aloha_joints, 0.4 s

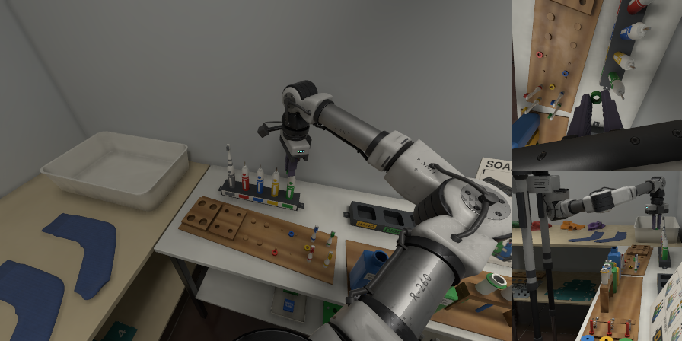R joints 48 100 -80 97 -79 98 -62, 758 8 1007, 0 0 -100, 93 37 0, 16. Torso joints 624. Base. Camera 253 16 1425, 75 15 -65, 19 -98 0
[0.841, 1.744, -1.405, 1.684, -1.383, 1.714, -1.079, 0.14, 0.624, 0.000, 0.000, 0.000]

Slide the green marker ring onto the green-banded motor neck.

[0.769, 1.721, -1.439, 1.509, -1.434, 1.708, -1.362, 0.00, 0.624, 0.000, 0.000, 0.000]
